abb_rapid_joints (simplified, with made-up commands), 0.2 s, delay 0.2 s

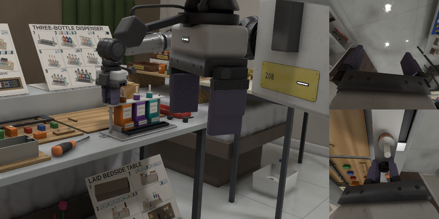R joints 40 85 -47 109 85 -85 164, 401 -509 128, 0 0 -100, -63 78 0, 23. L joints 107 60 -95 102 100 -97 42, 506 347 294, 0 0 -100, 0 -100 0, 94. Torso joints 302. Base. Camera 719 740 400, -37 -90 -23, -93 38 4
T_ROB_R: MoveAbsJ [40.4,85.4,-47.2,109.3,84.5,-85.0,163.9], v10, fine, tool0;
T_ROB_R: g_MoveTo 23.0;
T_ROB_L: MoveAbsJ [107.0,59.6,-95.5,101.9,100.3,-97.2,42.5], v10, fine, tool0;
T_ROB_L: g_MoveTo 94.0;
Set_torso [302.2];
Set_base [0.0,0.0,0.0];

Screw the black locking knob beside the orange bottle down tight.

T_ROB_R: MoveAbsJ [40.3,85.4,-47.1,109.3,84.5,-85.0,166.7], v10, fine, tool0;
T_ROB_R: g_MoveTo 33.1;
Set_base [0.0,-0.1,0.0];
